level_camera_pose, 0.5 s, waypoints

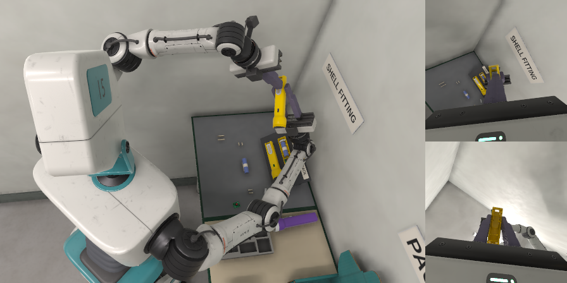R 246 642 600, -49 -82 30, -77 57 29, 29. L 229 615 597, 64 74 20, 76 -58 -29, 0. Base. Camera 1043, 5 85 53, 100 -5 0
R562661400451418530423557529029 L557654399564574520576442471000 B500500500

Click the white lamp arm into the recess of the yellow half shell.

R560659400450418529423557529021 L556653399564572525576442472000
